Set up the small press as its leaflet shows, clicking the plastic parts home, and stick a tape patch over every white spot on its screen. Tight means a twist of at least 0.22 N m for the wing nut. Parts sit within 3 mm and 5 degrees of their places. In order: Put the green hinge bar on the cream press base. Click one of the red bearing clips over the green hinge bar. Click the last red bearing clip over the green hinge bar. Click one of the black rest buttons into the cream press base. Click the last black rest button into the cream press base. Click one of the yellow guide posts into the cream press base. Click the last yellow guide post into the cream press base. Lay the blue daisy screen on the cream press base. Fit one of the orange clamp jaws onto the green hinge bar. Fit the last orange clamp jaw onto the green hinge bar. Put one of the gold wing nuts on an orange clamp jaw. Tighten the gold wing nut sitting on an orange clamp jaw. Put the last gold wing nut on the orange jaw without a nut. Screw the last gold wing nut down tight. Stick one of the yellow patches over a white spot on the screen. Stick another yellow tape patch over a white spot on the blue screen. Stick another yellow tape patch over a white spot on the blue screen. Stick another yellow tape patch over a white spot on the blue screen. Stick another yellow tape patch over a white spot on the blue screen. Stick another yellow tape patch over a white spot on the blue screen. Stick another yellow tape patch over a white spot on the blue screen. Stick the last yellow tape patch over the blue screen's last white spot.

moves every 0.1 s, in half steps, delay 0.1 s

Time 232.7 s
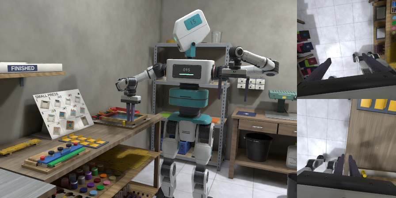C508 R474598653500600500410500544018e451544723 L622548594500600500408500539128e687501623

B519500499
B526500499
B533500498
R500500500 B539500498
B545500498
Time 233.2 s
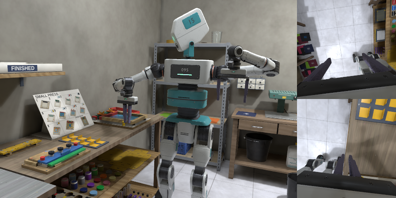C508 R467598640500600500410500544018e445544710 L615548579500600500408500540128e681501608

B551500498
B556500497
B560500497
B564500497
B566499497
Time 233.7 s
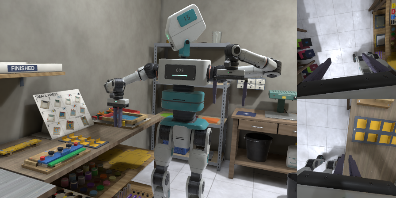C508 R455598615500600500410500544018e436544688 L603548552500600500409500540128e670501585

B568499496
B569500496
B569500496
B568500497
B567500497
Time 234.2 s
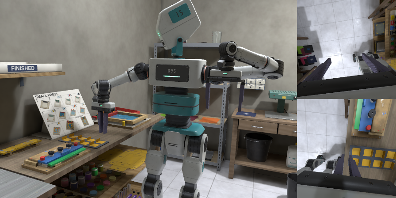C508 R439598581500600500411500546018e420544655 L585548517500600500409500542128e653501548

B565500497
B562500497
B558500497
B553499497
B548499497
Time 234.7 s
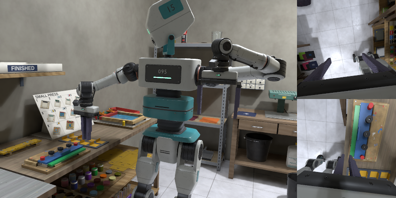C508 R423598551500600500412500547018e405544624 L569548484500600500410500543128e637501515

B542500498
B536500498
B529500499
B522500499
B515500499
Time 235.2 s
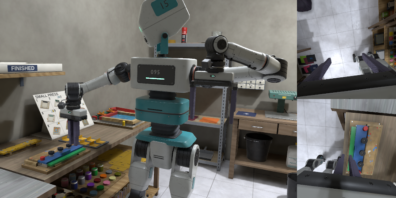C508 R414598533500600500412500547018e395544605 L559548466500600500410500543128e626501494

B507500499
B501500498
B500500492
B500500483
B500500475
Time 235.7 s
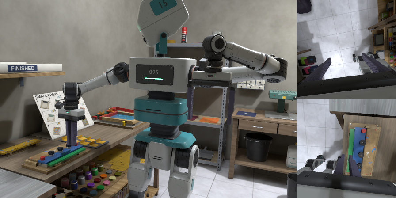C508 R411598534500600500413500550018e394544605 L554548462500600500411500546128e622501487

L498500500 B500500467
R500500502 B500500460
L498500500 B500500453
B501500446
R500500502 B501500440
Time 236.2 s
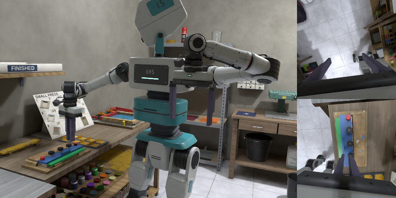C508 R404598553500600500423500564018e399544627 L533548459500600500420500560128e604501472

R500500502500502500500 B500500435
B500500430
B500500427
R498500500 L498500500 B500500424
B500500422
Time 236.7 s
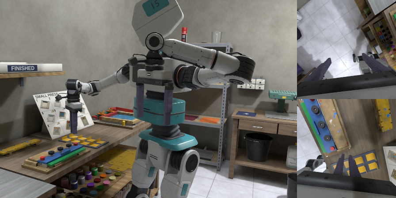C508 R400598587500600500444500583018e416544660 L499548461500600500439500580128e570501455

B500500420
B500500420
B500500421
B500500422
B500500424
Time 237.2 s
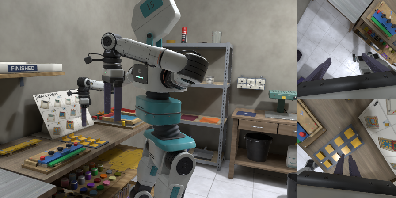C508 R407598626500600500472500596018e444544689 L462548475500600500467500594128e528501447

B500500428
B500500432
B500500436
B500500441
B500500447
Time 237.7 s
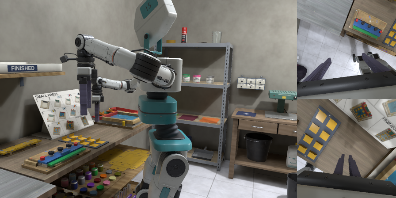C508 R422598655500600500498500600018e474544707 L436548495500600500492500600128e493501451

B500500454
R500500497 L501500498 B500500461
B500500469
B500500476
B500500484
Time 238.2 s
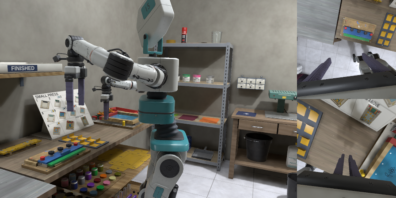C508 R432598668500600500512500599018e492544712 L424548509500600500506500600128e474501456

R498500499500498500500 L501500498 B500500493
hold
hold
hold
hold
E505503
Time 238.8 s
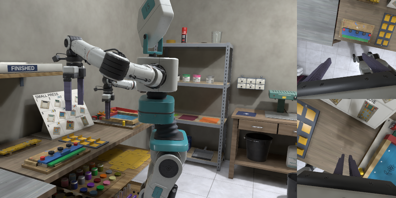C508 R433598669500600500512500599018e493544713 L423548510500600500508500600128e473501457

E523516
E549534
E568548
E568548
E547533
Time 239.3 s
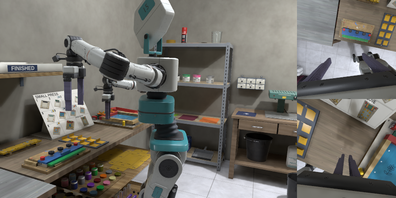C508 R433598669500600500512500599018e493544713 L423548510500600500508500600128e473501457

hold
hold
hold
hold
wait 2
R488500489500490500500
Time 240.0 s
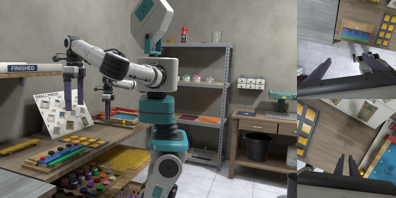C508 R433598669500600500512500599018e493544713 L423548510500600500508500600128e473501457

R472502476500480500500
R453504459500466500500e443510469
R434504443500454500500e424502459
R417506429500442500500
R405512418500432500500
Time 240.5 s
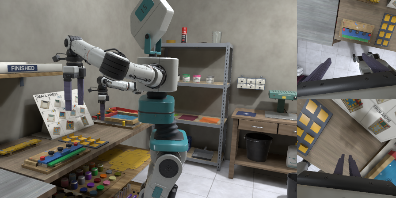C508 R421599658500600500481500598018e475547702 L423548510500600500508500600128e473501457

R401518413498428501500
R400522414498428501500
R402526417500430503500
R409528419498436504500
R425528435498446504500
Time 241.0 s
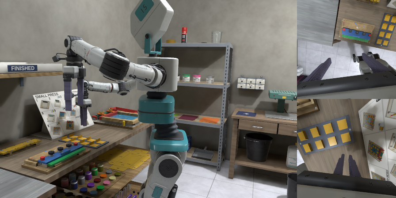C508 R394605635501600500424501565018e452544676 L423548510500600500508500600128e473501457

R443526451500458503500
R466526471498476501500
R485526489498490501500
R496518498
R500508500
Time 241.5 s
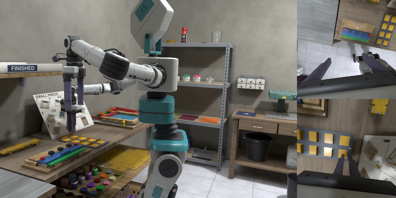C508 R383611626501600500409501542018e447542664 L423548510500600500508500600128e473501457

hold
hold
R499520498
R497536497500500503500
R499526498
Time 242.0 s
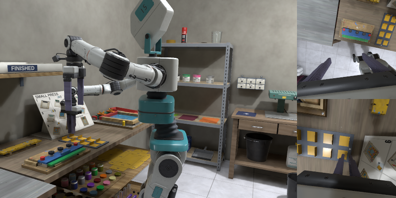C508 R383615625500600500409500542018e448544663 L423548510500600500508500600128e473501457

R500506500500500500482
hold
R499496498
hold
R502496499
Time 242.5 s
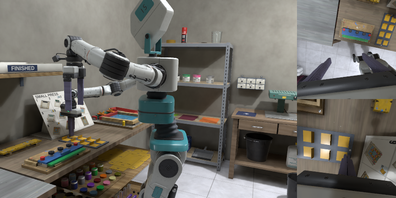C508 R383617625500600500409500542000e448544663 L423548510500600500508500600128e473501457

R502494499500500503500
R502492499501500504500
R502490499504500507500
R502486499506500513500
R502482499507500515500
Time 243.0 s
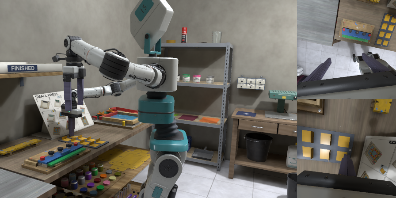C508 R383617625496600502409495541000e449545665 L423548510500600500508500600128e473501457

R502480499507500515500
R502480499
R502480499
R502480499500500500500
hold
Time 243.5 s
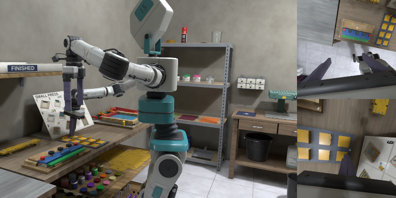C508 R383616625485599507410484541000e451547669 L423548510500600500508500600128e473501457

hold
R502482499497500513500
R503484500495500525500
R503484500492502530500
R504500502492502525500
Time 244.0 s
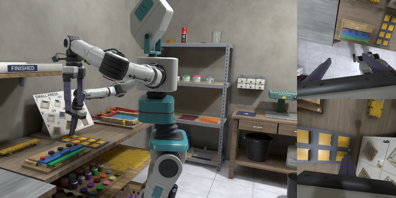C508 R383614625471596505413472542000e456549677 L424548510500600500508500600128e473501457

R503504500496502514500
hold
hold
hold
R502486509499498498500
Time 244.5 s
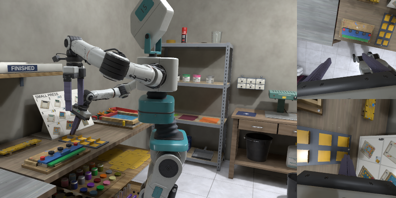C508 R384614625463593502417465544000e458550680 L423548510500600500508500600128e473501457

R508474522500498497500
R521476550501500494500e521492540
R534484578499500493500
R545484601498500491500
R548480614499500490500
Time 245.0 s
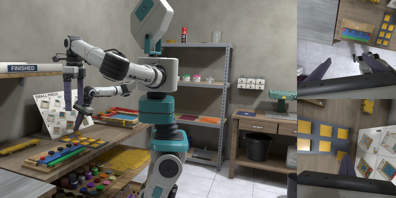C508 R389609639467594502415469543000e466547694 L423548510500600500508500600128e473501457

R549480618501498489500
R550482620499498490500
R550484620499500490500
R550484620501500489500
R550486620501500489500
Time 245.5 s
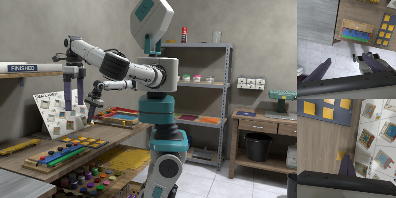C508 R403603672475597501412477542000e486536713 L423548510500600500508500600128e473501457

R550488620501500489500
R552490621498500488500
R552492621499500490500
R550494620501498489500
R550496620501498489500
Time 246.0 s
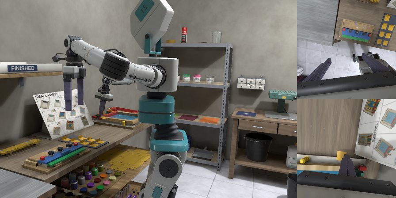C508 R418600706485599500410486542000e502526721 L423548510500600500508500600128e473501457

R552498621499500490500
R552500621499500490500
R552500621501498489500
R549500618502498490500
R546500608501500492500
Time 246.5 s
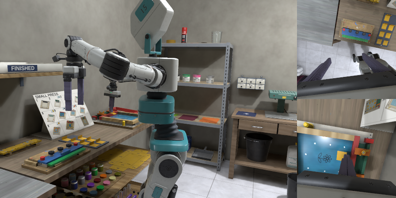C508 R432600740495600500409496541000e508522722 L423548510500600500508500600128e473501457

R540500594501500492500
R527502566
R515502537502500496500
R507500518
R501500507
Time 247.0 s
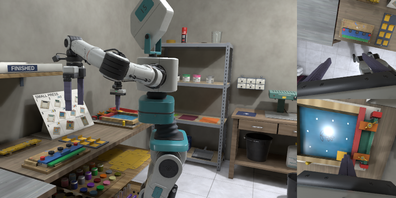C508 R440600759500600499409501541000e504524722 L423548510500600500508500600128e473501457

hold
hold
hold
R501514492
R502530483501500502500
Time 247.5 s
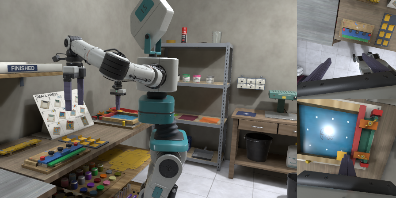C508 R440600759500600500409500541000e504524722 L423548510500600500508500600128e473501457

R500534484
R501530492
R499526496
R499520498
R500518500
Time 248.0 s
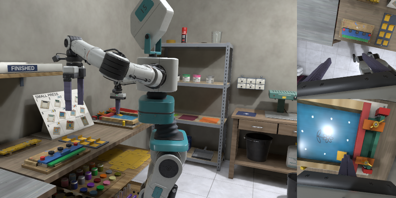C508 R440609756500600500409500541000e505526721 L423548510500600500508500600128e473501457

R500518500
R500512500
R500514500
hold
R502516499
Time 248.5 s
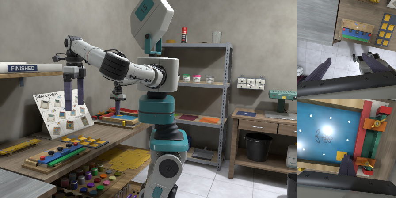C508 R440610756499600500409499541000e505526721 L424548509500600500508500600128e473501457

hold
hold
R500508500
R500500500
R500496500
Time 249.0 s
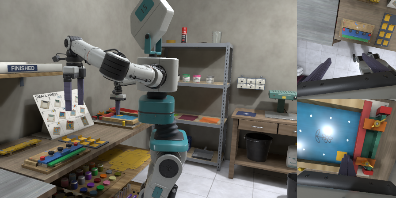C508 R440610756500600500409500541000e505526721 L423548510500600500508500600128e473501457

R500492500
hold
R500492500
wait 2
R500496500500500500512
R502498499
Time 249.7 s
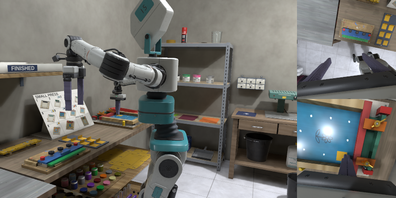C508 R440610756500600500409500541000e505526721 L423548510500600500508500600128e473501457

hold
R500496500
R500494500
R500492497
R499478493
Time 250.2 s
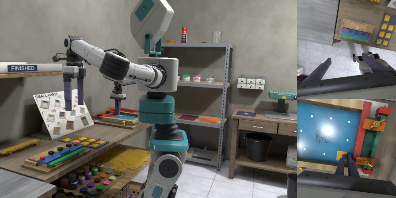C508 R440609756500600500409500541012e506525722 L423548510500600500508500600128e473501457

R496464483500500500506
R487470456
R476482424
R468492396
R464494379
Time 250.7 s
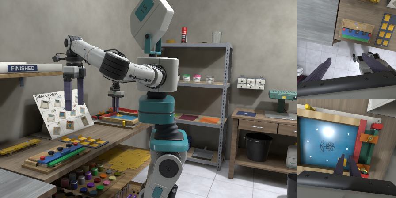C508 R435602740500600501409499541018e508523722 L423548510500600500508500600128e473501457

R462496370
R461496369e465514493
R461498369
R460498372
R460502372
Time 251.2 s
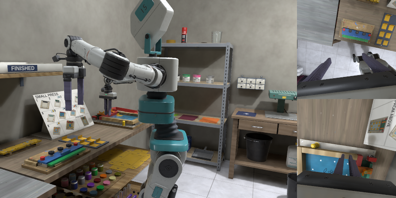C508 R424601704500600501409499541018e498528719 L423548510500600500508500600128e473501457

R460504372
R462506370
R462508370
R460510372
R460512372
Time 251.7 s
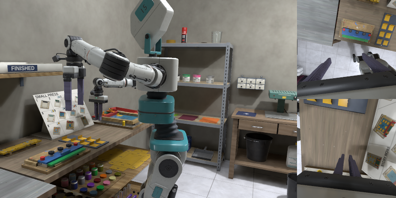C508 R413603667500600501409500541018e477539707 L423548510500600500508500600128e473501457

R462514373
R462516373
R460518372
R461518376
R466516390
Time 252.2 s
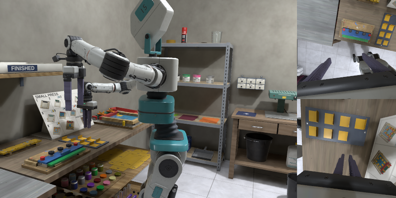C508 R403607632500600501409500541018e457545683 L423548510500600500508500600128e473501457

R475516411
R484520446
R492522478
R498516494
R499506498
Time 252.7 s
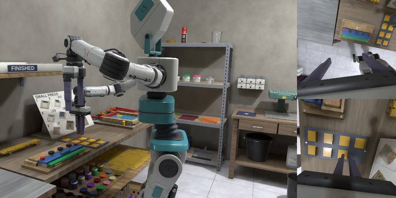C508 R399612618500600500409500541018e452547671 L423548510500600500508500600128e473501457

R500502500500500500500
hold
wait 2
R501516502
R500530503
R500522500
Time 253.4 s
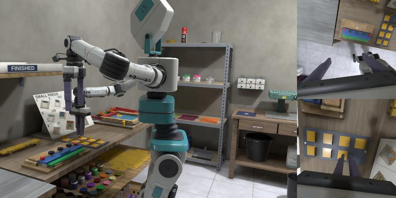C508 R399615619500600501409500541018e452548671 L423548510500600500508500600128e473501457

R500506500500500500482
R500498500
R500496500
R500496500
R502496499
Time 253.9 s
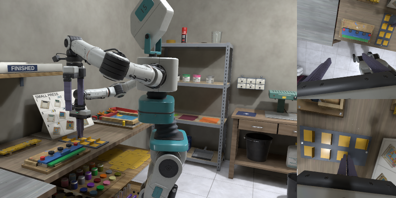C508 R398617619500600501409500541000e452548671 L423548510500600500508500600128e473501457

R503494497498500501500
R503492497501500504500
R503490497504498507500
R501490502506500513500
R501492502507500515500
